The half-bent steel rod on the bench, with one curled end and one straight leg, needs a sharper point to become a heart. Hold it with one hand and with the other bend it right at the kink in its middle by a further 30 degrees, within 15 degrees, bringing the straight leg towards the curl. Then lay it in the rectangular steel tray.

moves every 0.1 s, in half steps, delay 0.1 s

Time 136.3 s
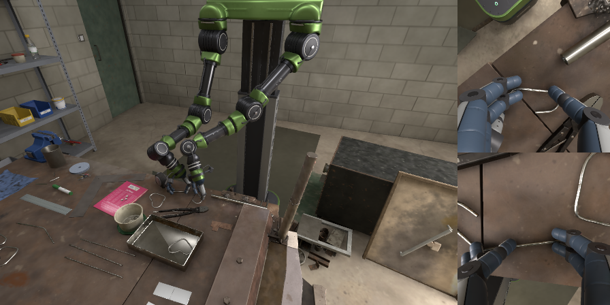C533 R437695454499600495400500506051t500466645i512534646m488533646e459628535 L463695449503600502551500414036t500529646i512474646m488477646e523608504

R506526495496474498500m500508503 Lt500489498m500479505
R504528496497476497500t500496501 L501526516503536497500m500475507
R503528500499482496500t500498501m500503502 Lm500476506
R501530501499486496500t500503500i500497500m500496500 L504530504500518497500t500497499m500477506
R501530504499488496500t500507499i500494499m500492499 L501524504500512497500t500501500m500489503
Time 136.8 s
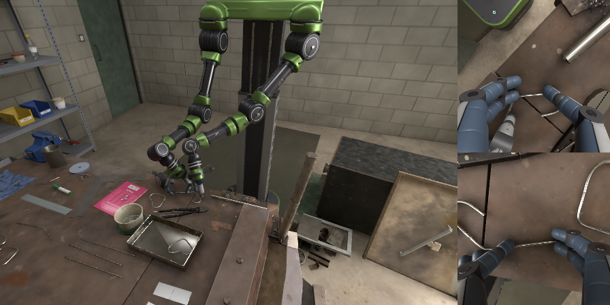C533 R438695453499600494400499497055t500464645i512534646m488537646e459626533 L463695451504600504537502407030t500519644i512474646m488470646e526611506

Rt500509498i500494499m500491499 L503524506t500504501m500490504
Rt500508499m500491500 Lt500506501m500491504
Rt500506500i500499500 Lt500508502m500492504
R503528506t500502501i500501501m500494502 Lt500508502m500493504
Rt500500501i500503501m500495502 Lt500508502m500495504
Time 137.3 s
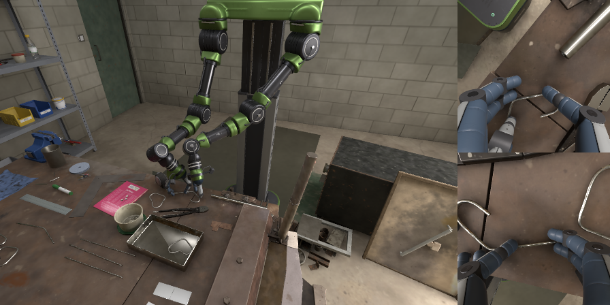C533 R437695453500600493400499493045t500469644i512528645m488535645e458626532 L462695451503600505533503406033t500521644i512474646m488469647e527612506

Rm500496502 Lt500508502m500496504
R503526506t500498501i500503500m500497501 L508524506t500509502m500496503
R494512503501500499500 L505512509497500497500m500497503
R486498502504504499500i500503500 L504500516497500500500t500508502m500498503
R477494499504506499500t500497501 L498496521497494500500t500508502m500498503
R473494497m500500501 L493498522496490501500m500498502
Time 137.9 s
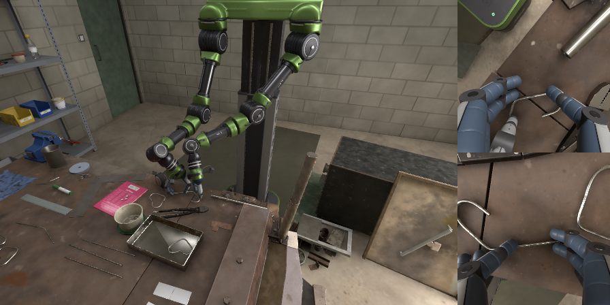C533 R437695453500600494400500493048t500467644i512531646m488533645e458626532 L462695452502600504533503406038t500527645i512474646m488471648e528613507

R479496498500510500500 L489498518496484501500t500503501
R487496498500512500500i500501500m500502501 L488500508496484501500t500500501m500497500
R496498498500516500500t500499501 L493500495496486501500t500496499
R500500497500518500500 L496500487t500495499m500498499
R503502497499520501500 L502500482499498501500m500501498
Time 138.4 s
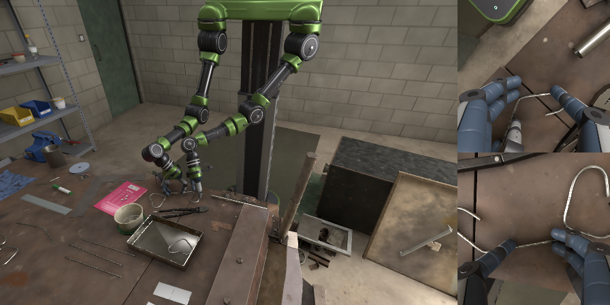C533 R433694452500600496400500501051t500465645i512533646m488534646e456625531 L460694453501600502541502409041t500531647i512474646m488470649e526612508

R504502499499520501500 L505500482499502501500t500497499m500502498
R506500500 L508500488m500503498
R504498502500508500500
L504498499500502500500
Lm500501500
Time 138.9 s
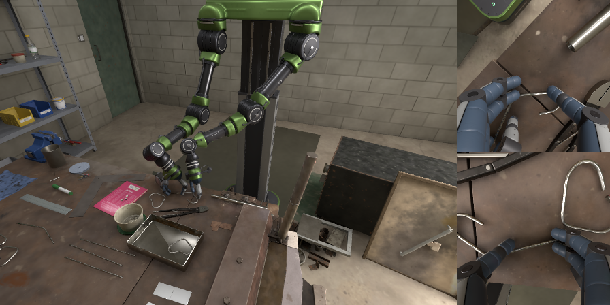C533 R433694452499600495401500511052t500465646i512533646m488534646e457626533 L460694450500600501540501409036t500527645i512474646m488473647e525611506

L504500502
hold
R503500503 L506498503
hold
Re495506488 Le496506493
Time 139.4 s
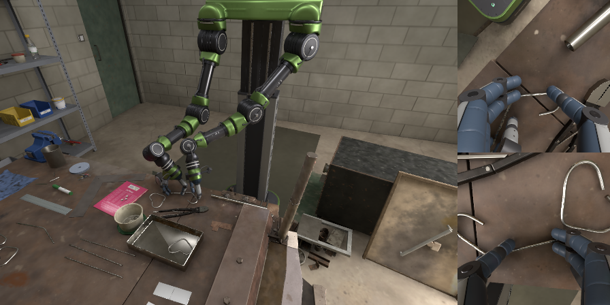C533 R433694452500600496401500511052t500465646i512533646m488534646e457626533 L460694450501600502540501408036t500527645i512474646m488474647e525611506

Re496520490 Le500524494
Re496534490 Le503540497
Re496540490 Le504548499
Re496542490 Le503550497
Re495540488 Le502548496
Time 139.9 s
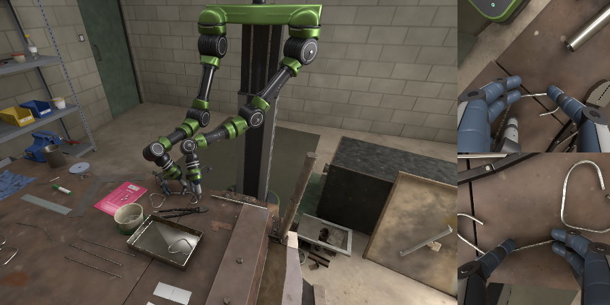C533 R433694452500600495401500511052t500465646i512533646m488534646e458633534 L460694450501600502540501408036t500527645i512474646m488474647e527619507

Re495536488 Le499540496
hold
Re493514487 L503500503e493512493
hold
hold
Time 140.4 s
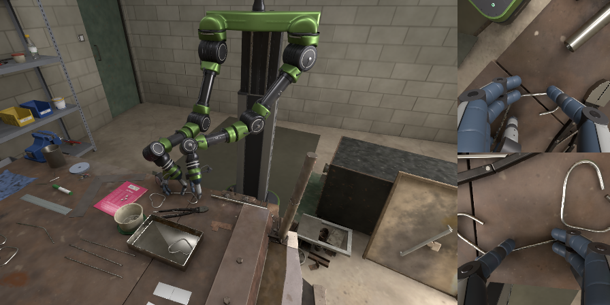C533 R433694452500600496401500511052t500465646i512533646m488534646e458639534 L460694450501600502540501408036t500527645i512474646m488474647e528626508

hold
hold
R499500501500502497500 L504494502
R496500501499504496500 L503488500500496500500
R493498501499504493500 L500488497500482497500
R493498501499504493500 L495490494500468497500
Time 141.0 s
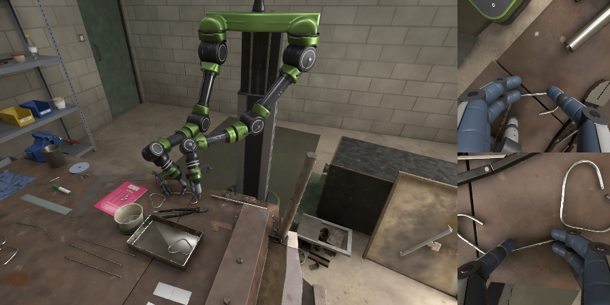C533 R432694452501600495401502512052t500465646i512533646m488534646e457639533 L460693450501600502542501409036t500527645i512474646m488474647e528626508

R494498503 L492496494500456497500
R496500501499502496500 L492502497500452497500
R499500501499500499500 L494506500500462497500
R500500503499498499500 L500508503500476497500
R501502504499496501500 L504510504500492497500
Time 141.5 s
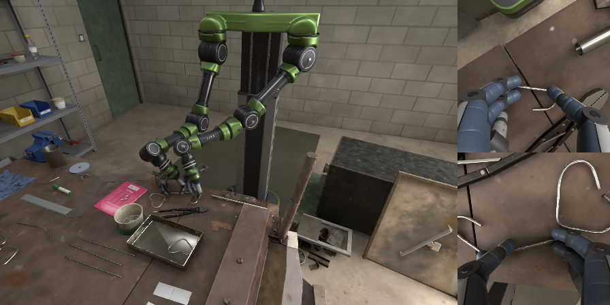C533 R431694451504600495401505513052t500465646i512533646m488534646e456638533 L458694449502600503564500423036t500527645i512474646m488474647e520616503

R503502506499494501500 L504510504501502499500
R504504510500492506500 L507506505501510499500
R505504514498492507500 L508504503501516499500
R508508517500492508500 L513504502501520499500
R511512517498494507500 L514506503501522499500
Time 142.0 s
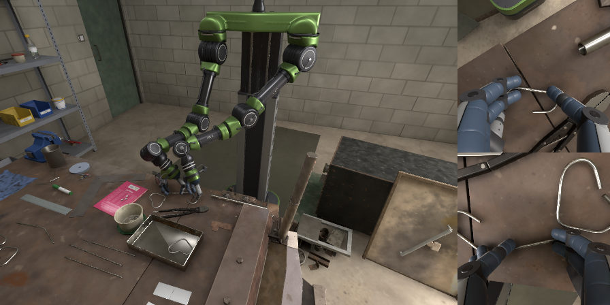C533 R431695453501600494400502508052t500465646i512533646m488534646e457639534 L458695449503600503560500420035t500527645i512474646m488475646e519616503

R511514515500494506500 L513510505501520499500
R509518510500492503500 L510514505501518499500
R507518507501490501500 L508516503501514499500m500499501
R506520503500490500500m500500501 L507518505501514499500t500501501m500498501
hold
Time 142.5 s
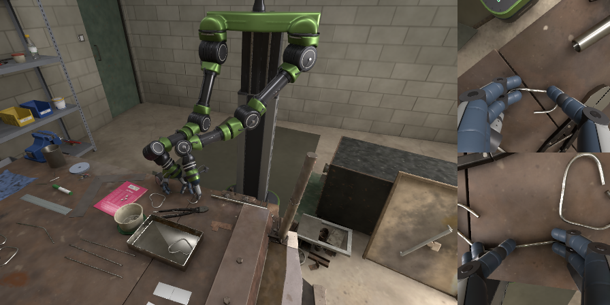C533 R432695454500600494400500505050t500466645i512533646m488533646e457639535 L458695449503600502552500415035t500527645i512474646m488476646e521618504

Rt500499500 Lm500497502
Lm500496502
Rm500501502
hold
Lm500495503
Lt500499501
R504520502497490500500 L505518506504514496500m500494503
R506520500 L507522507504516496500
R506522500497488500500 L507524510504520496500m500493502
